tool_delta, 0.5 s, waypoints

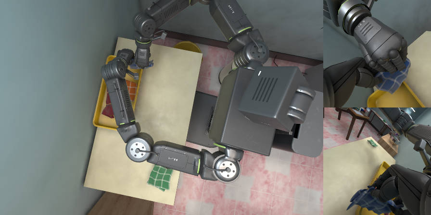R -70 813 265, 1 100 2, -19 2 -98, 0, tips 11 27 104, 18 39 104, 3 39 105, -11 39 103, -23 40 92. L -144 813 279, 1 100 3, -19 3 -98, 0, tips 14 -38 104, 17 -51 105, 5 -46 105, -10 -43 102, -23 -44 92. Base. Camera 995, 0 100 8, 100 0 0

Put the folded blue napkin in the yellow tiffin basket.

R431508516503499502500t505528488i498484492m501490494r500500500l500501500 L430506517501499501500t502473484i499515494m500509496r500500500l500500500 B500500500
